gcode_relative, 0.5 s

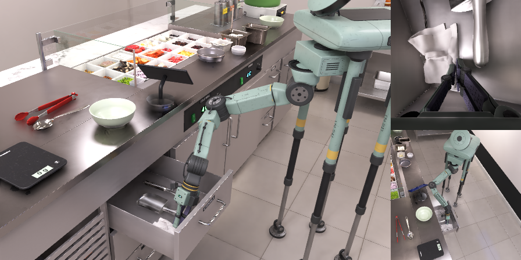R 791 223 566, 36 24 -90, -75 -49 -43, 1. Camera 1029 1302 1634, -23 -83 -50, -97 25 3

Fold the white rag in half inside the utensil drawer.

G91 G1 X-0.9 Y-0.8 Z-4.4 A0.6 B-1.2 C0.3 S0.0
